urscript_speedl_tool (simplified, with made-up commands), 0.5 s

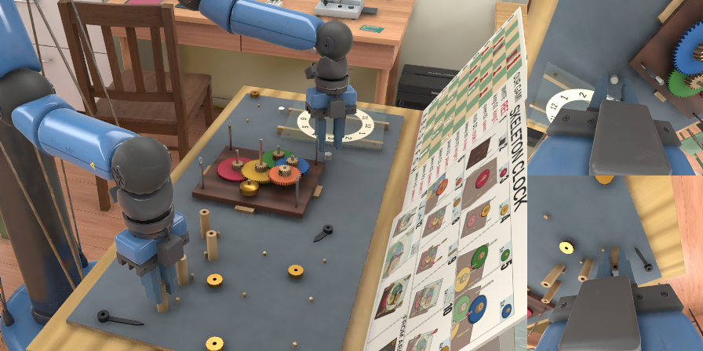R -157 633 630, 0 100 0, -62 0 -79, 15. L 138 638 1064, 1 100 -8, -98 0 -20, 27. Base. Camera 685, 0 56 83, 100 0 0

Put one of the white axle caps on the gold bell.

right: speedl(in_tool([0.000, 0.000, 0.000, 0.00, 0.00, 0.00]), a=5)
right: rq_move(255)
left: speedl(in_tool([-0.002, -0.001, 0.026, 0.00, 0.00, 0.00]), a=5)
left: rq_move(181)
set_base([0.000, 0.000, 0.000])
